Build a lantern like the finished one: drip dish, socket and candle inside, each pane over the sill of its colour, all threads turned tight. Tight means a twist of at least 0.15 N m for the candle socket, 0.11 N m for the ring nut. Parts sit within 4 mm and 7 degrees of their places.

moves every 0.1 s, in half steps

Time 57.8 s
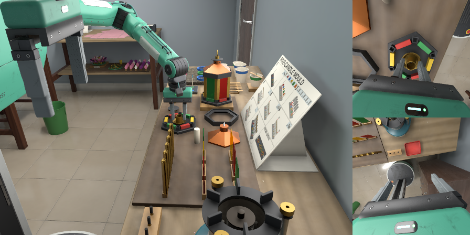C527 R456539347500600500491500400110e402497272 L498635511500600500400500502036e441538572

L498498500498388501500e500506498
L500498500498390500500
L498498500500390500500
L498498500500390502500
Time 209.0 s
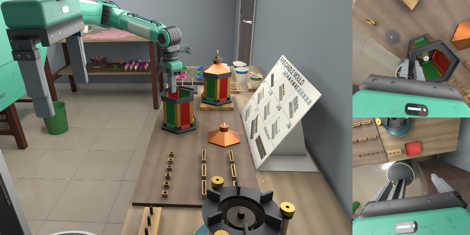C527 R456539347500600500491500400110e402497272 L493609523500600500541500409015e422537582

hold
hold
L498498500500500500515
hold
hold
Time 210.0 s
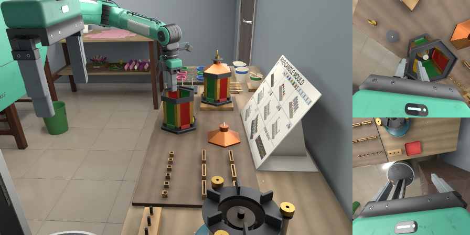C527 R456539347500600500491500400110e402497272 L493605523500600500541500409030e422536582

L514454487500504500522
L530470470500508500500
L553486452500510500500
L574494434500514500500
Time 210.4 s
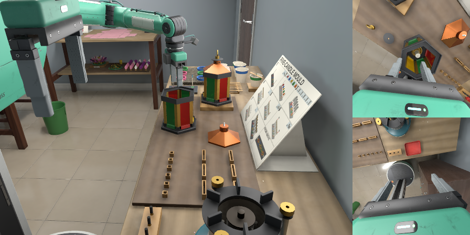C527 R456539347500600500491500400110e402497272 L500599517500600500536500407052e430539578

L583500424500518500500
L586502421500520498500
L586512421500520498500e592524420
L588530421500518498500e588522413
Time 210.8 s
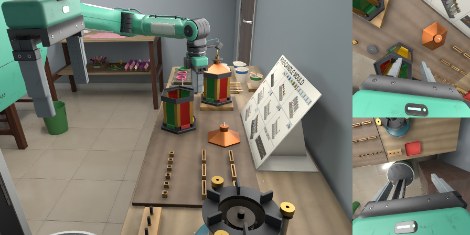C527 R456539347500600500491500400110e402497272 L519600500500600500522500403052e450546563

L587552423500518498500
L580570427500518498500
L564574442500514498500
L545568460500510498500
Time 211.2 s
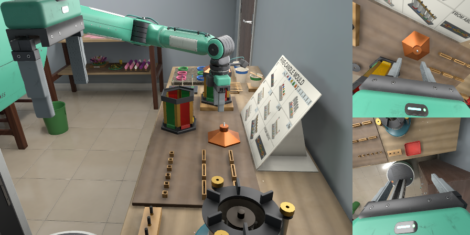C527 R456539347500600500491500400110e402497272 L536614484499600500510500401052e464552544

L524550479
L508528494
L502510500
hold
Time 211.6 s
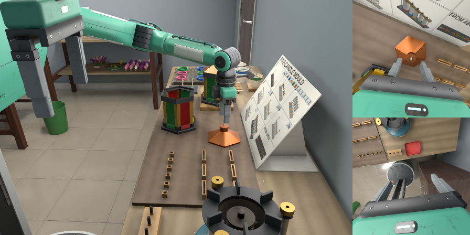C527 R456539347500600500491500400110e402497272 L540621481500600500508500400052e467555539

L498500501
hold
hold
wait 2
L497498503
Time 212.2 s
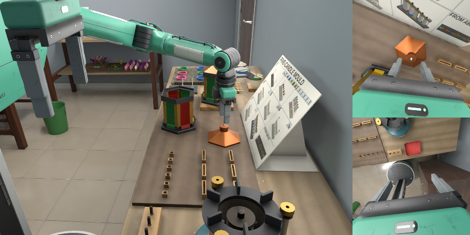C527 R456539347500600501491500400110e402497272 L540621482500600500508500400052e466556539

hold
hold
hold
L498502501
L498508501
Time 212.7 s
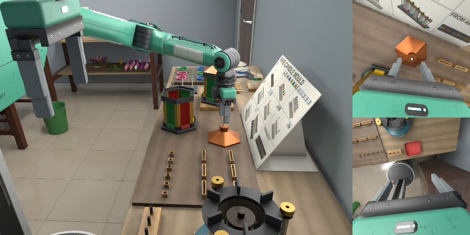C527 R456539347500600501491500400110e402497272 L539622482500600500508500400052e466556539

L498520500
L498530500
L498536500
L498534501
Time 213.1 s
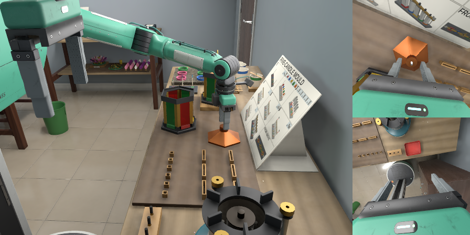C527 R456539347500600500491500400110e402497272 L540629482500600500508500400052e466558537

L498522501
L498512501500500500460e503500495
L500504502500500500460
L500498502500500500460
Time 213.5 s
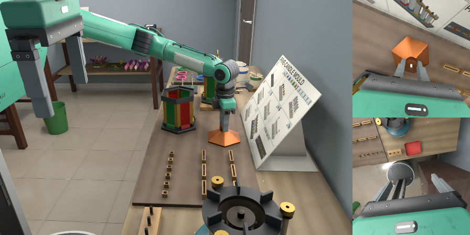C527 R456539347500600500491500400110e402497272 L540632482500600500508500400031e466559537

L498498501500500500490
L498496501500500500490
L498490501500500500490
L498476500
L498448500
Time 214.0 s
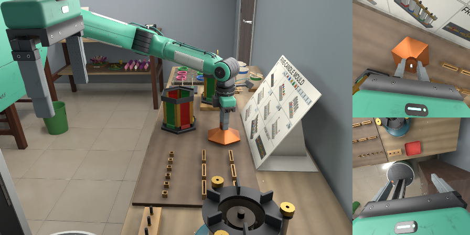C527 R456539347500600500491500400110e402497272 L539628482500600500508500400031e466558537

L498420501
L495402503
L491394504
L478392515e497454530
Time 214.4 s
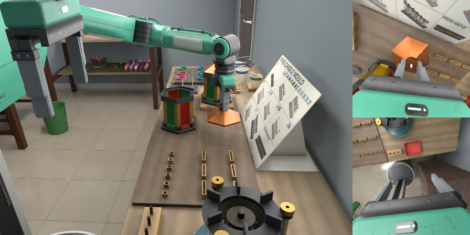C527 R456539347500600501491500400110e402497272 L538608482500600500508500400031e467552541

L458392529e484452548
L432398549e462458569
L410412564e445466581
L399438574e429472587
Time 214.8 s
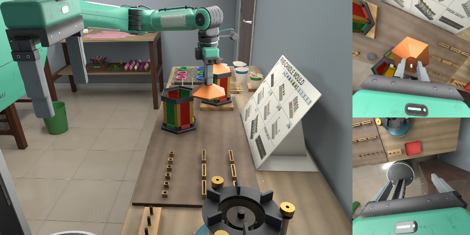C527 R456539347500600501491501400110e402497272 L523588493501600500508500400031e459542556

L395468574e419478583
L397494571
L407510565
L430524548
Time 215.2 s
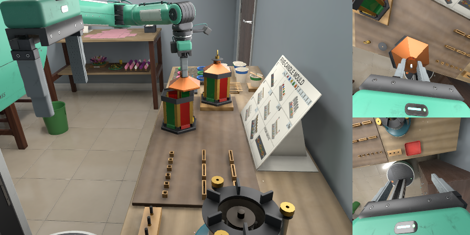C527 R456539347500600500491500400110e402497272 L503587508500600500508500400031e440538573

L453530531
L475524516
L490514506
hold
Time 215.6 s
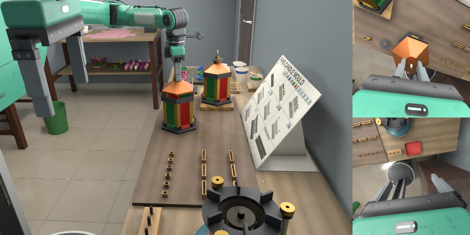C527 R456539347500600500491500400110e402497272 L499592511500600500508500400031e433538577

hold
hold
hold
hold
L498498500
hold
L496498499
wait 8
L499498498500502500500
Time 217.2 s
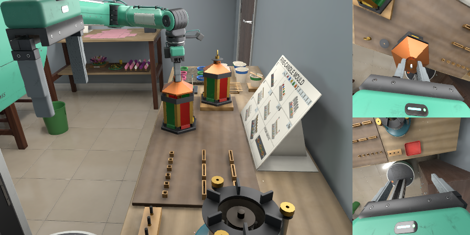C527 R456539347500600500491500400110e402497272 L498592511500600500508500400031e433538577

L499500498
L499504498
L496506499
L496508499
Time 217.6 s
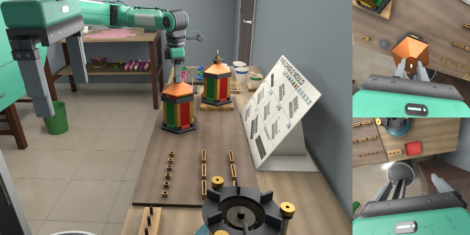C527 R456539347500600500491500400110e402497272 L499593510500600500507500400031e433538577

L498508500
L498508500
L498506500
L498506500
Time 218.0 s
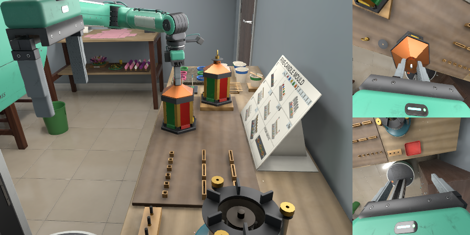C527 R456539347500600500491500400110e402497272 L498596510499600500507500400031e433539577

L498504500
hold
hold
L498502500500500500515
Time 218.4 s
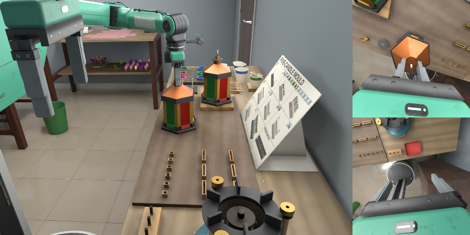C527 R456539347500600500491500400110e402497272 L498596510500600500507500400031e433539577

hold
hold
hold
L498494501
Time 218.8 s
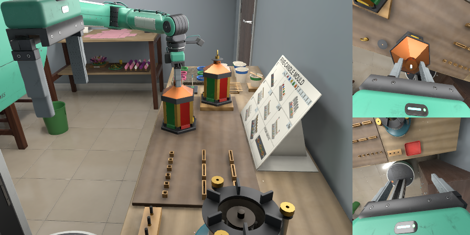C527 R456539347500600500491500400110e402497272 L498597510499600500507500400046e433539577

L498484501
L497468503500502498526
L496448509500506498500
L493442529500514500500
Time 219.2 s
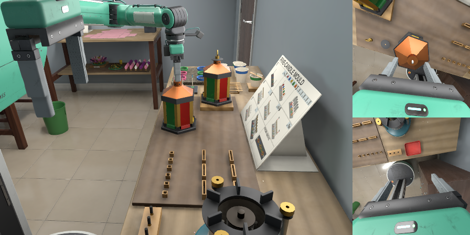C527 R456539347500600500491500400110e402497272 L498589512500600500504500400072e433537577

L490454555500528500500
L486480581500542500500
L483510601500552500500
L483538609500556500500
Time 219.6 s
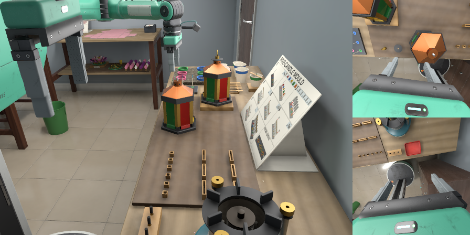C527 R456539347500600500491500400110e402497272 L496587531500600499471499404072e421531583

L483562607502556500500
L487582592502548499500
L492592564500534498500
L495596536500520500500
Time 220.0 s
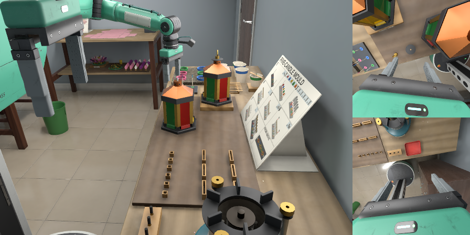C527 R456539347500600500491500400110e402497272 L493605548500600499443499418072e411529587

L496598516502510500500
L498596501e523522491
L499594498500500498500
L500580498
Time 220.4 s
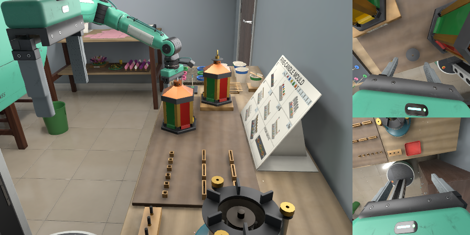C527 R456539347500600500491500400110e402497272 L493627549500600500441500419072e415534585

L496564499
L498542500
L498522500
L499508498
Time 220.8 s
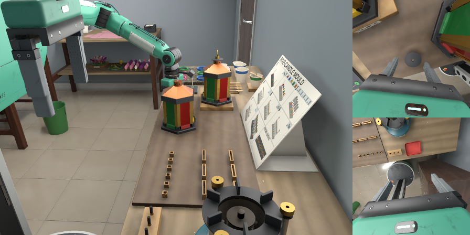C527 R456539347500600500491500400110e402497272 L493635549500600500441500419072e417538584

hold
L498498500
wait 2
L499500498
L497504497
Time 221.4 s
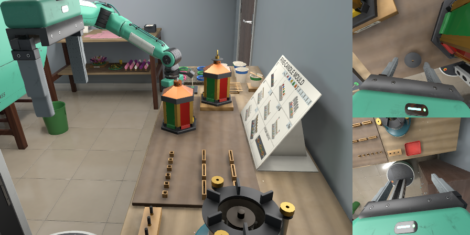C527 R456539347500600500491500400110e402497272 L493636549500600500441500419072e417538584

L495516495
L496524493
L496520493
L497510497500500500476
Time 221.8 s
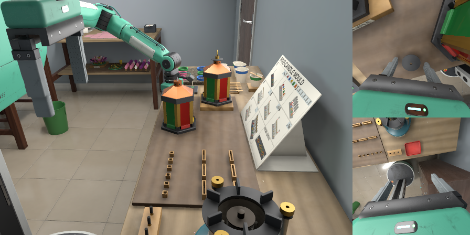C527 R456539347500600500491500400110e402497272 L492640548500600500441500419072e418540583

L498504500
L498500500
hold
hold
L498492500500500500493
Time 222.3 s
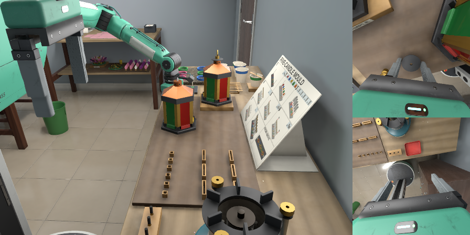C527 R456539347500600500491500400110e402497272 L492640548500600500441500419054e418541583

L498482500500500500504
L498456500
L498432500
L499414498
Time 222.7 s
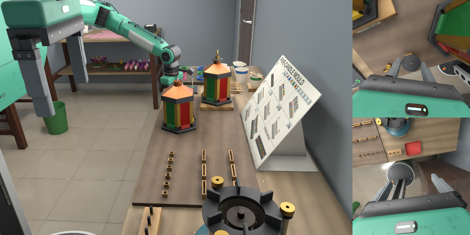C527 R456539347500600500491500400110e402497272 L493630548500600500441500419054e416537584

L498406493
L502402478
L503402457
L509400430
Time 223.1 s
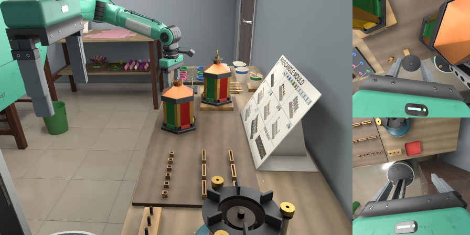C527 R456539347500600500491500400110e402497272 L493609541500600500441500419054e414532586

L513400406
L515406392e564508477
L515412392
L511432408
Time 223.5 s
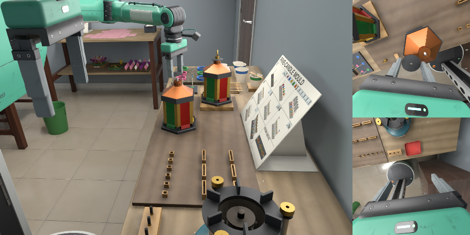C527 R456539347500600500491500400110e402497272 L497589519500600500441500419054e425533581

L507458430
L504484458
L501500480
L498510493
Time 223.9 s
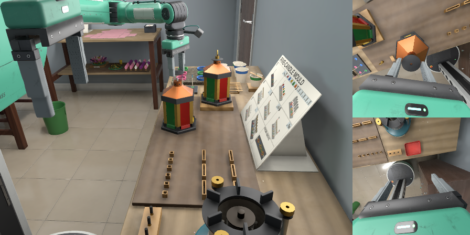C527 R456539347500600500491500400110e402497272 L498586511500600500441500419054e433535577

L499512498
L498510500
hold
L498500501
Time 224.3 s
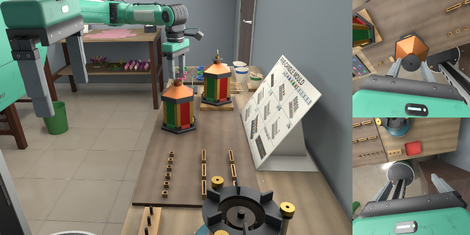C527 R456539347500600500491500400110e402497272 L498588511500600500441500419054e433536577

hold
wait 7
L498500500
L499504498
L499506496
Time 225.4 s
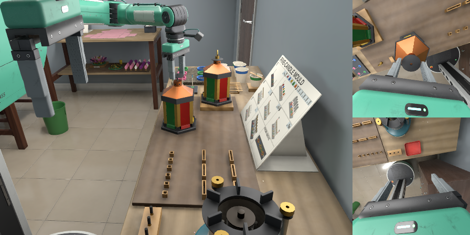C527 R456539347500600500491500400110e402497272 L498589510500600500441500419054e433536577

L499508498
L498508500
L498508501
L498508500
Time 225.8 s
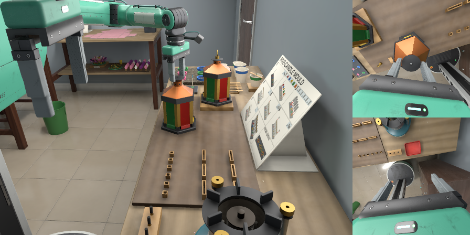C527 R456539347500600500491500400110e402497272 L498591510500600500441500419054e433537577

L498510500
L498510500
L498508501
L498506500
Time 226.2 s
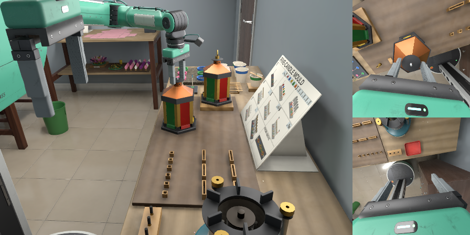C527 R456539347500600500491500400110e402497272 L498594510500600500441500419054e433538577

L498506500
hold
hold
L498498500
hold
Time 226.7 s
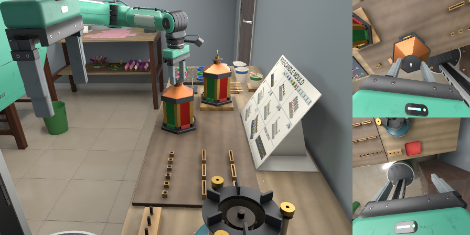C527 R456539347500600500491500400110e402497272 L499594510500600500441500419054e433538577

hold
hold
hold
hold
L498498501500500500513
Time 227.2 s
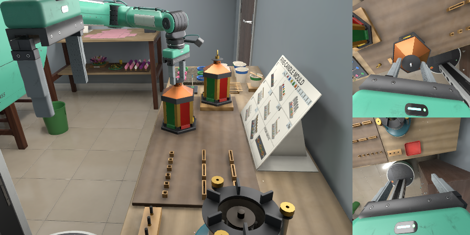C527 R456539347500600500491500400110e402497272 L499594510500600500441500419055e433538577

hold
hold
hold
L498494500
L498484500
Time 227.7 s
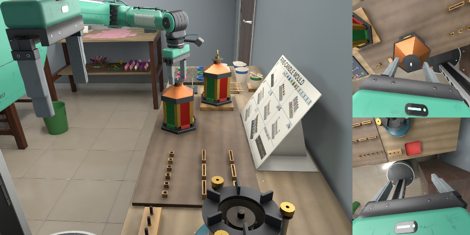C527 R456539347500600500491500400110e402497272 L499593510500600500441500419067e433538577

L498468501500498500500
L497452505500494500500
L497452520500480500460
L494468540500460500500
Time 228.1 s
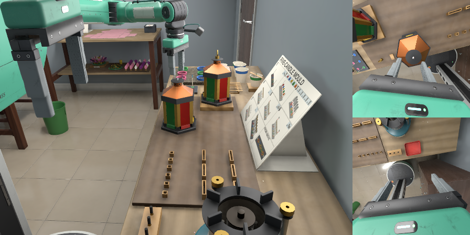C527 R456539347500600500491500400110e402497272 L498585513500600500451500413043e432535578

L493488560500440500500
L493498577500422500500
L492512589498410500500
L492530591498408500500
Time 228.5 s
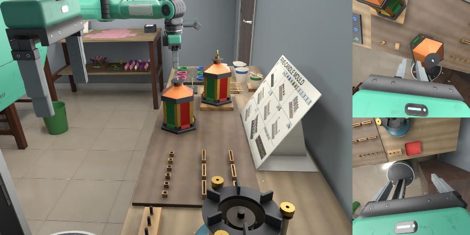C527 R456539347500600500491500400110e402497272 L497586531500600499509499400027e422532583

L492552591500406500500
L493574591500406500500
L493590591500406500500
L492598591500406500500
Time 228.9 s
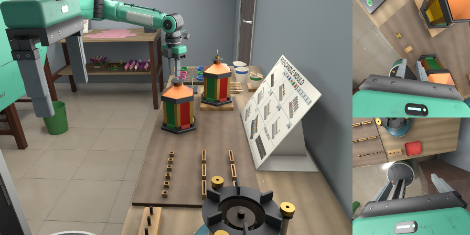C527 R456539347500600500491500400110e402497272 L496603551500600500572500430027e412530586

L493598587500410500500
L494596583500414500500
L493586568500430500500
L495568546500452498500e507506498
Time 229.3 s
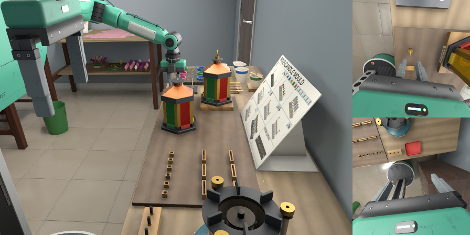C527 R456539348500600500491500400110e402497272 L494623567499600500598501481027e411532587

L496544524500472498500e511504497
L498520510500488498500e507506498
L498508501
hold
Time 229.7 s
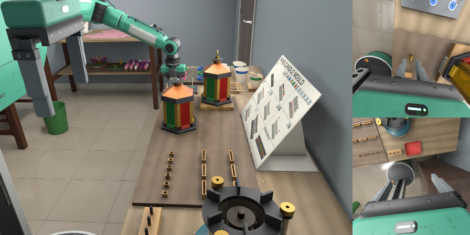C527 R456539347500600500491500400110e402497272 L494628570500600500599500490027e412533586

L499498498500500500500
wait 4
L499496498
hold
hold
hold
L499502498
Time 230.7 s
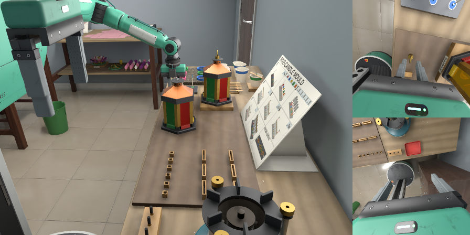C527 R456539347500600500491500400110e402497272 L494628569500600500599500490027e412533586

L497508497500502500500
L495518497500504500500
L497528497
L497534497500502500500
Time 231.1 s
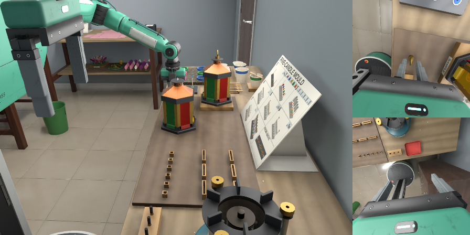C527 R456539347500600500491500400110e402497272 L494633569500600500599500488027e413535586

L499534498
L499524498
L498510500500500500474
L498502500
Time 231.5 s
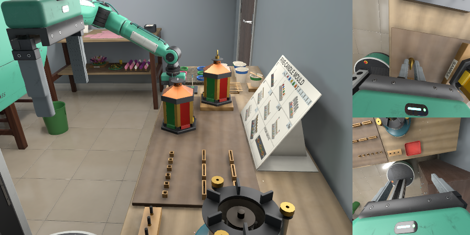C527 R456539347500600500491500400110e402497272 L494638569500600500599500488006e414537585

hold
hold
hold
L498492500
L499480498
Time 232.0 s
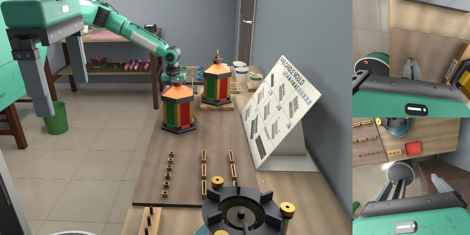C527 R456539347500600500491500400110e402497272 L494638569500600500599500487005e414537585

L499454496
L499430489
L499414471500498500500
L501402447500496500500
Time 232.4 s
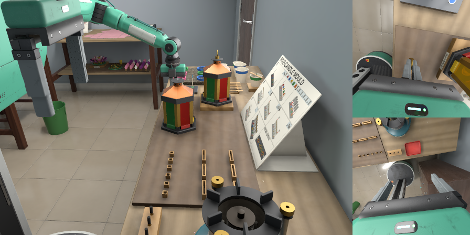C527 R456539348500600500491500400110e402497272 L494625566500600500599500488004e411532586

L504400419500494500500
L505398398500492500500
L506400386500492500500
L505400382500492500500
